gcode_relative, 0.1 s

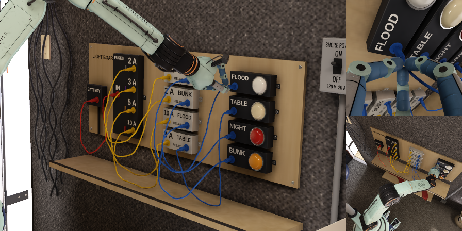R 676 -139 378, 89 19 -41, -40 -8 -91, 3, tips 0 -10 144, 7 5 145, -9 3 144. Base. Camera -324 -1474 583, 52 84 -18, 85 -52 2

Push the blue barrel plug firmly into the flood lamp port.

G91 G1 X-10.7 Y-2.1 Z2.8 A0.0 B0.0 C0.0 S55.4
M100 (index) 2.2 1.3 0.0
M100 (middle) -1.9 1.4 -0.1
